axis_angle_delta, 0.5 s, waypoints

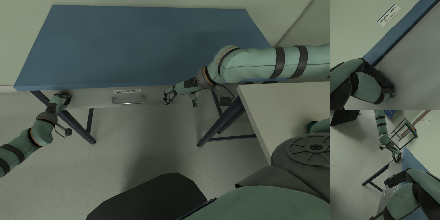R 376 -219 871, 0 0 -100, 49 87 0, 81, tips 13 -10 103, 18 85 105, 4 89 105. L 653 166 717, 66 -34 -67, -59 31 -75, 0, tips 13 -33 104, 18 -43 106, 4 -38 103. Base. Head -24 50. Camera 157 -32 1295, 43 -26 -86, -40 -91 8

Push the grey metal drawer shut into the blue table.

right position: 0.0 0.0 0.0; thumb: 0.0 0.1 0.1; index: 0.0 0.2 -0.1; middle: 0.0 0.0 0.0
left position: -3.1 0.9 0.4; rotation: 0.36 0.93 0.07 0.9; gripper: 8.1; thumb: 0.0 4.3 -0.1; index: -0.1 -5.8 -0.7; middle: 0.1 -6.2 -0.2
base: 0.0 0.0 0.0
